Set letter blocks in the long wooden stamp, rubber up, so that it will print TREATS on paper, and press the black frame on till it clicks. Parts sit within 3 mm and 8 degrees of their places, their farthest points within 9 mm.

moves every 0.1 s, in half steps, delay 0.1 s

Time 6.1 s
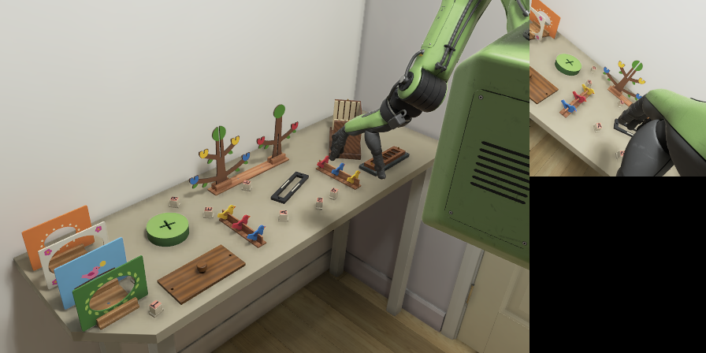C532 R551641487500600500424500565096t515488623i521606624m504606625r487607622e603531493

hold
Rm500498500
Ri498500500m500481499r500489501
Ri496500500m500456485r500458494
Ri495500500m502444462r502436467
Ri496500500m502457456r503447447
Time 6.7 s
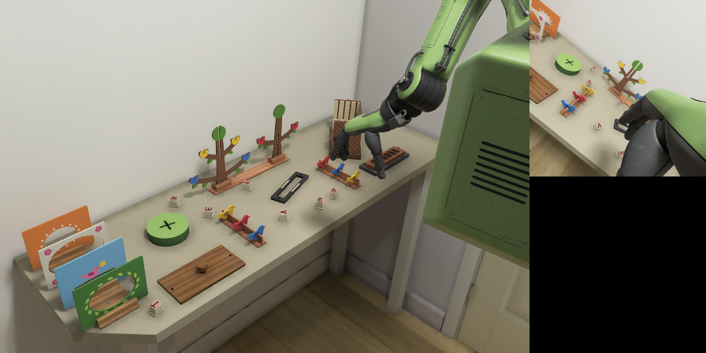C532 R551641487500600500424500565087t515488623i518605624m504574619r487580621e603531493

Rm502480467r502475456
Rr501495477
Rm500498493r500499493
Rm500500495r500500495
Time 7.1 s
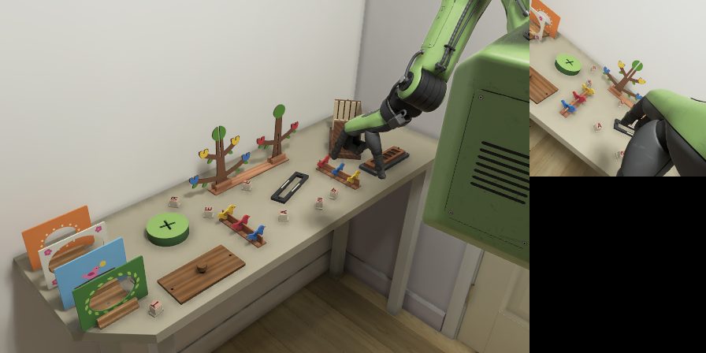C532 R551641487500600500424500565071t515488623i515605624m506543578r490539571e603531493

Rr500501496 B501500503
B505500512
B510500524
B514500537
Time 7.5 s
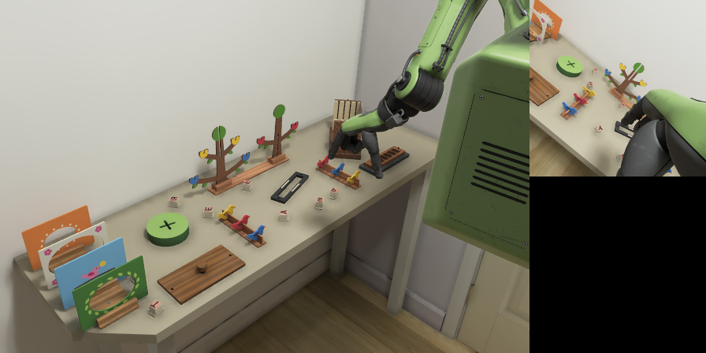C532 R548641486500600500423500563072t515488623i515605624m506543574r490540566e601531494

R493502502 B518501548
R494500500 B523501558
B526502565
B528502570
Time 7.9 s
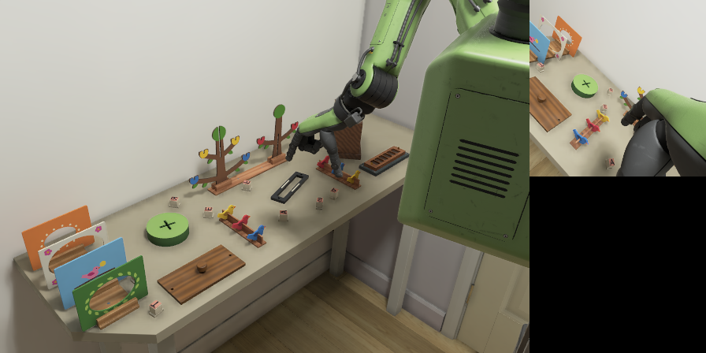C532 R523641485500600500414500551072t515488623i515605624m506543574r490540566e578531500

B530502574
B531502576
B531502578
B530502577
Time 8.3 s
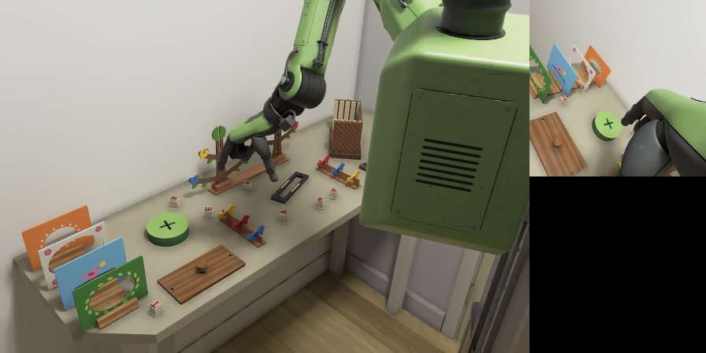C532 R488641476500600500405500530072t515488623i515605624m506543574r490540566e538531503

B529502574
B527502569
B525502561
B521501552
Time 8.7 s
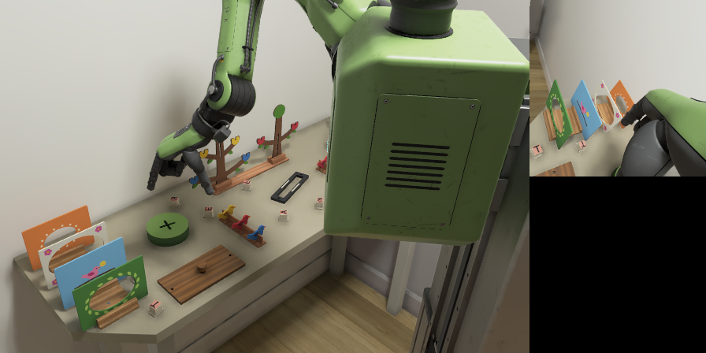C532 R457641460500600500400500509072t515488623i515605624m506543574r490540566e499531496

B517501542
B513501531
B508501520
R504500501 B503501508
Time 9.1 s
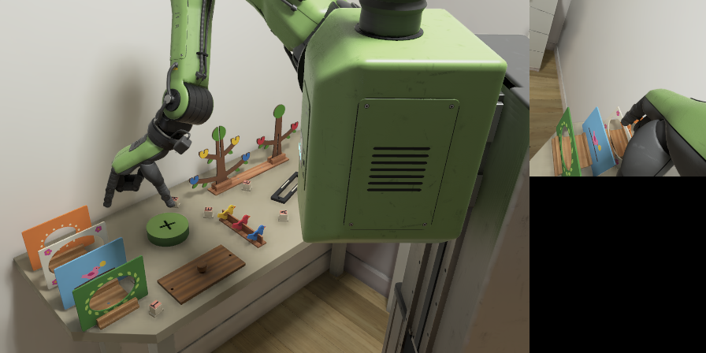C532 R441641449500600500400500497072t515488623i515605624m506543574r490540566e477531489

hold
hold
R502498501
hold
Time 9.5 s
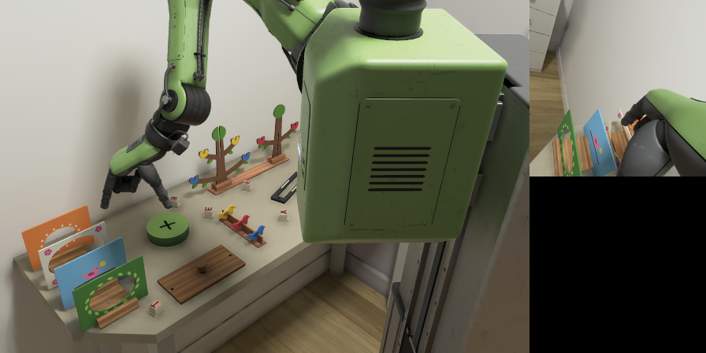C532 R441641448500600500400500497072t515488623i515605624m506543574r490540566e475531488

hold
R483494520502508507500t500508501i500487501
R468486542503516516500t500512501i500483501
R458478566505524525500t500512501i500485501
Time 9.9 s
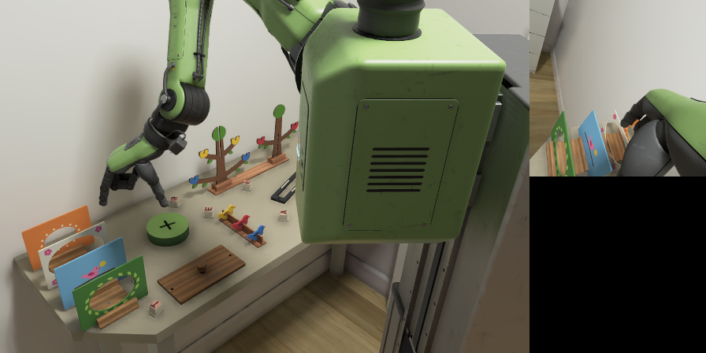C532 R438640451496600501400496501064t515492624i515598625m506543574r490540566e476531489

R454472586506530527500t500513500i500487500
R458472600507536530500t500513500i500486500
R466472605508540528500t500513500i500488500
R478476608509542526500t500512500i500488500
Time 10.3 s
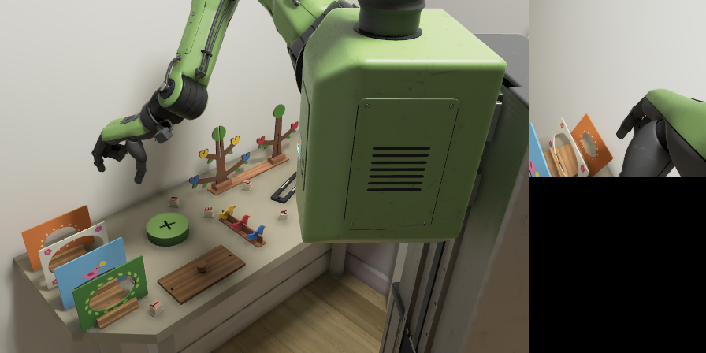C532 R429635470478597508406476523038t515508624i515579625m506543574r490540566e490538500

R489482612507544523500t500511500i500496500
R504490613507546519500t500510500i500496500
R515496610507546517500t500505500e589592522
R528508603504548514500t501505499i501489498m500500499r500500499e565574513
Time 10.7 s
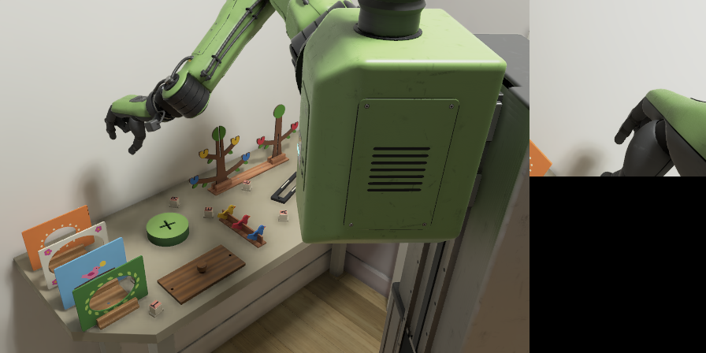C532 R427632494468592522423461550022t515521624i516572625m506543574r490540566e507551507

R540520597501550511500t500501500i499498500m500500501r500500499e547562505
R554532589500552506500t500507499i500494499m501500500
R562546576497552501500t501522494i502482494m500500498r500500498
R571560561494552498500t500501500i500499500m500501500r500500501
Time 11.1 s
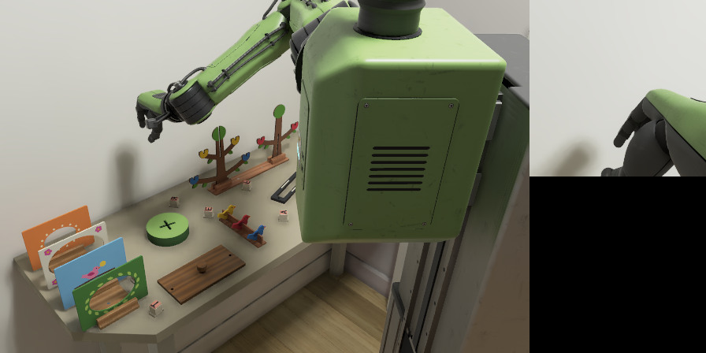C532 R436638515473590534449456574014t515526624i516567625m506543574r490540565e520568509

R575572543491550495500t501511497i501490497m500500499r500500499
R575582522488548490500t499488503i498513504m500500502r500500502
R570588505486544485500r500500501
R564592491483540482500
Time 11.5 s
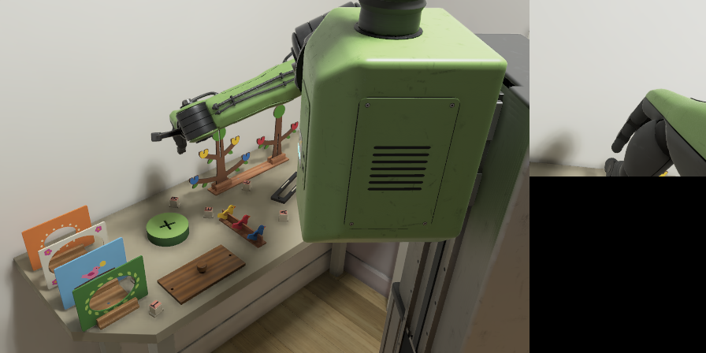C532 R453654523490594533477465591006t516532623i516562624m506543574r490540565e531592502

R557594480481538481500t500496501
R546598473478534476500i500501500
R534598471476528471500
R514584488479520468500
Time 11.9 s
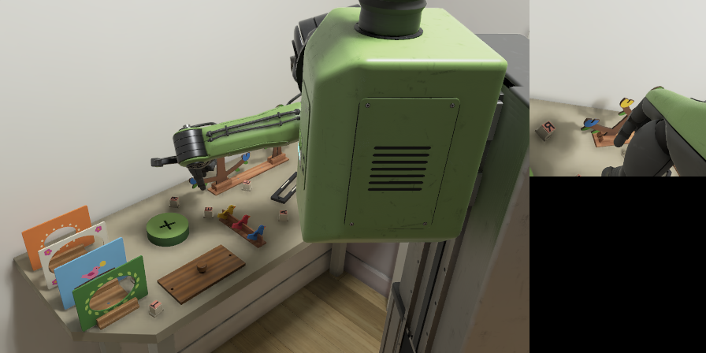C532 R465675518513597518499482598016t515525624i515569626m506543574r490540566e532612489

R497564510480512471500
R491544516485506476500
R494530511488502484500
R499514504494500492500
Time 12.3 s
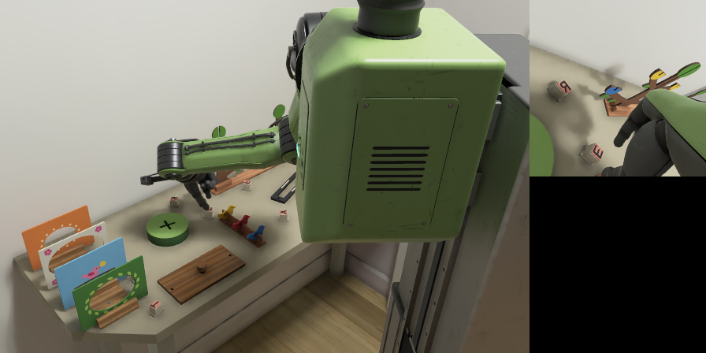C532 R466688518534594503505495600016t515525624i515569626m506543574r490540566e520622479

hold
hold
hold
hold
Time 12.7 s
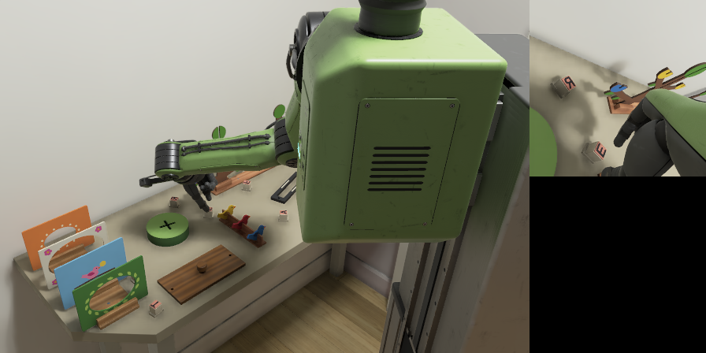C532 R466689518536593502504496600016t515525624i515569626m506543574r490540566e518623478

hold
hold
R502500501
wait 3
R498508508498500499500
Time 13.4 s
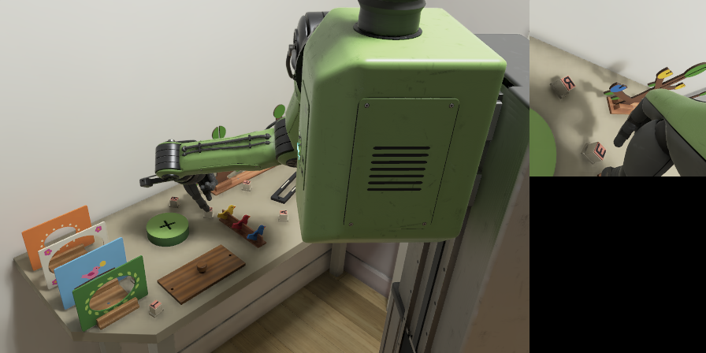C532 R466689518536593502504496600016t515525624i515569626m506543574r490540566e518623478

R497520516496502499500
R497528516
R499530510496500501500
R500526506497498503500
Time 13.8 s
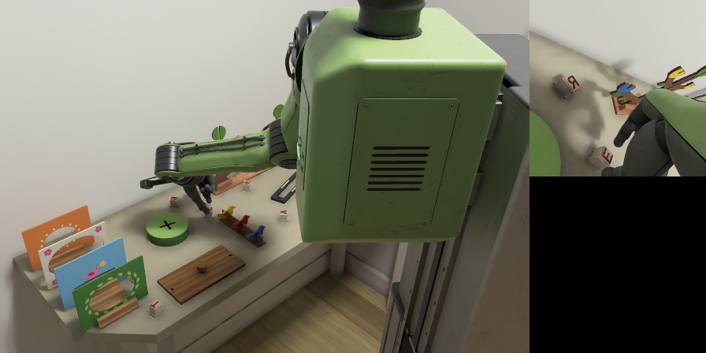C532 R465694521536593499505499600016t515525624i515569626m506543574r490540566e515623477

R499520502
R500510500499500504500
R501504498
hold
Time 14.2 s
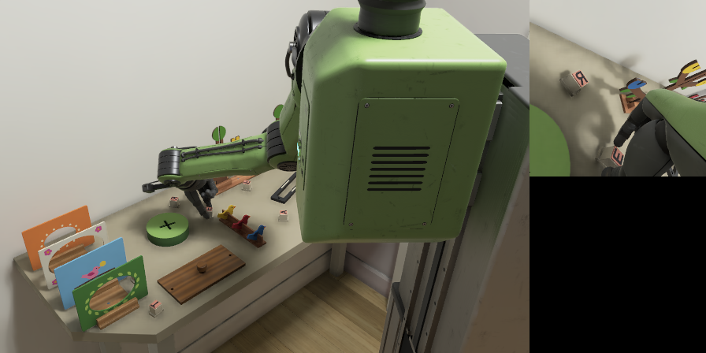C532 R465697521534594498505500600016t515525624i515569626m506543574r490540566e514624476

R500500500500500500500t500505500i500495500
R500498500
Rt500505500i500495500
Rt500505500i500494500
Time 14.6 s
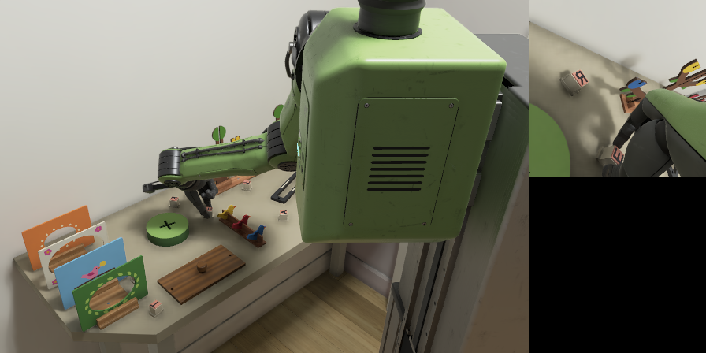C532 R465697521534594498505500600010t515529624i515565626m506543574r490540566e514624476

Rt500504500i500494500
Rt500504500i501494500
Rt500502499i501497499
Rt500508497i501492497m500500498r500500498
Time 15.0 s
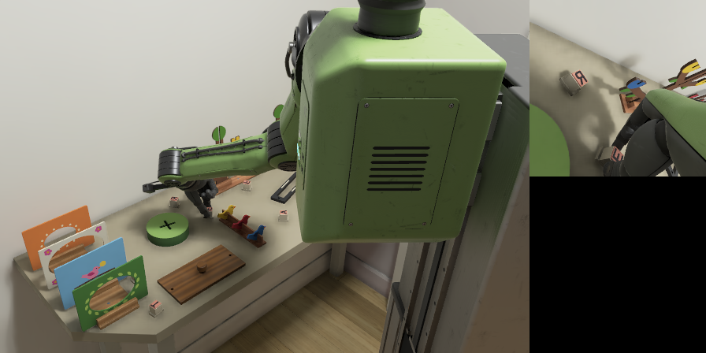C532 R465697521534594498505500600005t515531625i516561626m506543574r490540566e514624476

Rt501513496i502487495m500500497r500500497
Rt501515495i502486495
Rm500500497r500500497
Rm500500497r500500497
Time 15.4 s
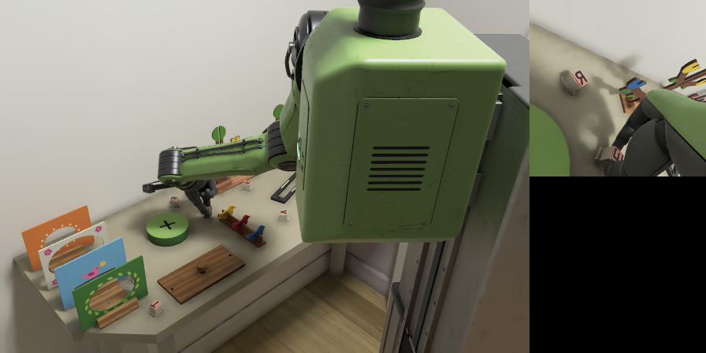C532 R465697521534594498505500600004t515533624i516559625m506544572r490540563e514624476

Rt502514496m500500497
Rm500500497r500500497
hold
Rm500500497r500501497
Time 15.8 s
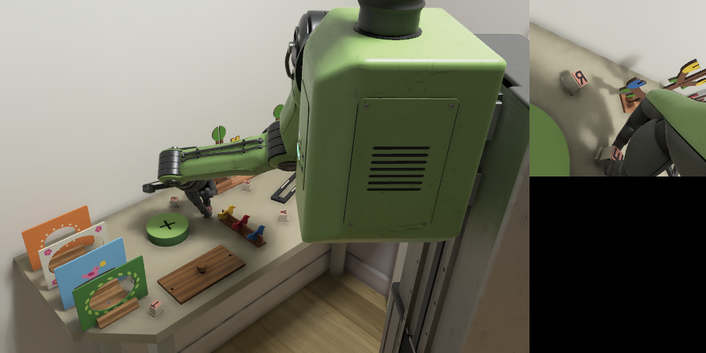C532 R465697521534594498505500600004t515533624i516559625m507544568r490540560e514624476

R500492500
R500486500503500499500m500500497r500501498
R500478500503500499500
R501472498505500497500m500500497r500501499
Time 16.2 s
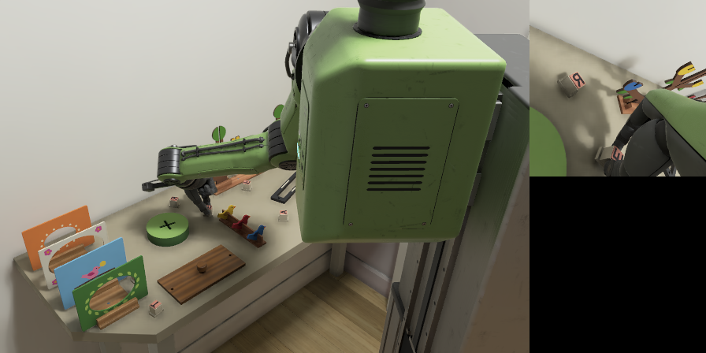C532 R465696521535594499505499600004t515533624i516559625m507544565r490541557e515624477

R500460500507500498500
R499448504509498499500
R495434517517496507500m500501499r500501499
R493424529524490518500
